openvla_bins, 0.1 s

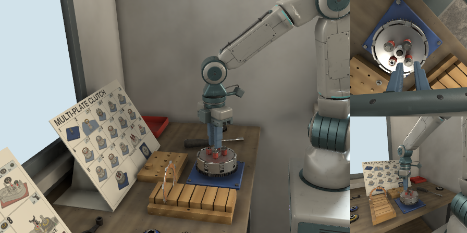R 121 79 1071, 6 93 36, 52 28 -81, 18. Base. Camera 1402, -6 -93 -35

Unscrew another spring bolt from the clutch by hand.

129 131 129 128 128 128 41 128 128 128
